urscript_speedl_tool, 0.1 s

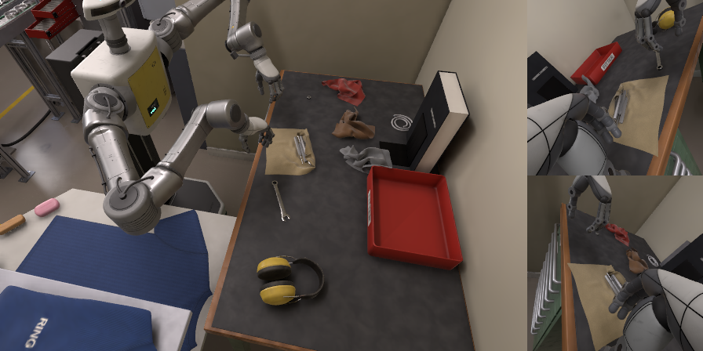R -37 757 738, 0 100 0, 78 0 62, 46, tips 14 20 134, 25 82 135, 6 82 135, -11 82 132. L 7 758 1015, 0 100 0, -69 0 72, 46, tips 14 -20 134, 24 -82 136, 6 -82 135, -12 -82 131. Base. Camera 1820, -1 78 62, 100 1 0

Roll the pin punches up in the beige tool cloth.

speedl(in_tool([0.003, 0.000, 0.011, -0.05, -0.01, 0.04]), a=5) # right
rq_move(128) # right
set_thumb([-0.003, -0.029, 0.000]) # right
set_index([0.000, 0.030, 0.000]) # right
set_middle([0.000, 0.030, 0.000]) # right
set_ring([0.000, 0.029, 0.000]) # right
speedl(in_tool([0.010, -0.001, 0.012, 0.07, -0.03, -0.04]), a=5) # left
rq_move(132) # left
set_thumb([-0.004, 0.024, 0.000]) # left
set_index([0.000, -0.025, 0.000]) # left
set_middle([0.000, -0.025, 0.000]) # left
set_ring([0.000, -0.025, 0.000]) # left
set_base([0.000, 0.000, 0.00])
